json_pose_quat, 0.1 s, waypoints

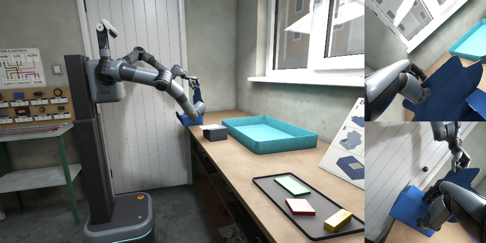R 597 91 876, 4 58 -81, 4 81 59, 48, tips 17 15 123, 26 79 125, 6 80 125, -13 40 67. L 672 236 1067, 25 -5 -97, -95 18 -26, 0, tips 17 -36 121, 24 -56 122, 6 -44 64, -13 -41 58. Base. Camera 274 -1329 1192, 16 96 -23, 98 -18 -6
{"right": {"position": [0.597, 0.091, 0.876], "rotation": [0.013, 0.026, 0.951, 0.307], "gripper": 0.048, "thumb": [0.017, 0.015, 0.123], "index": [0.026, 0.079, 0.125], "middle": [0.006, 0.080, 0.125], "ring": [-0.013, 0.040, 0.067]}, "left": {"position": [0.672, 0.236, 1.067], "rotation": [0.084, -0.632, 0.764, -0.099], "gripper": 0.000, "thumb": [0.017, -0.036, 0.121], "index": [0.024, -0.056, 0.122], "middle": [0.006, -0.044, 0.064], "ring": [-0.013, -0.041, 0.058]}, "base": [0.000, 0.000, 0.000]}

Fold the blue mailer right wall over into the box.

{"right": {"position": [0.597, 0.093, 0.872], "rotation": [0.006, 0.014, 0.958, 0.285], "gripper": 0.039, "thumb": [0.017, 0.022, 0.123], "index": [0.026, 0.075, 0.125], "middle": [0.006, 0.076, 0.124]}, "left": {"position": [0.672, 0.236, 1.065], "rotation": [0.083, -0.631, 0.765, -0.099], "gripper": 0.005, "thumb": [0.017, -0.029, 0.124], "index": [0.025, -0.064, 0.125], "middle": [0.006, -0.044, 0.070], "ring": [-0.013, -0.041, 0.062]}}
